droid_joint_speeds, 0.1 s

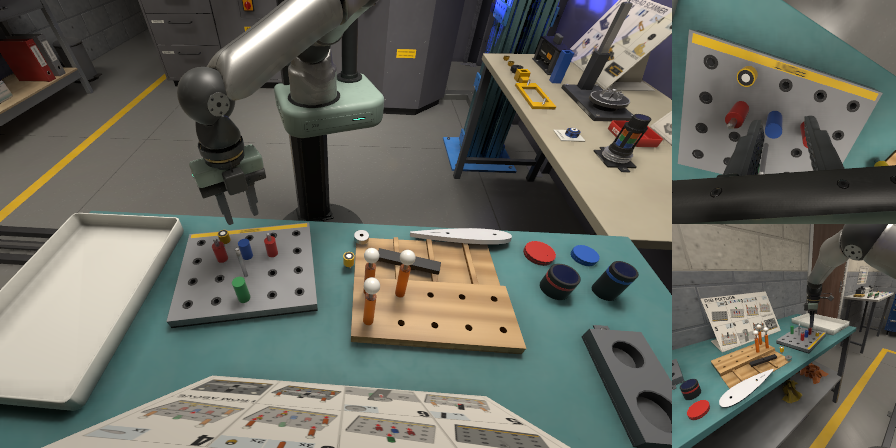R joints -12 58 -66 90 56 69 -78, 548 -261 115, 1 0 -100, -24 97 0, 38. Torso joints 505. Base. Camera 1044 -209 538, -69 19 -70, 27 96 -1

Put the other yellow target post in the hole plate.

[-0.44, 0.06, -0.03, -0.15, 0.03, 0.09, 0.84, 0.65, -0.007, 0.000, 0.000, 0.00]
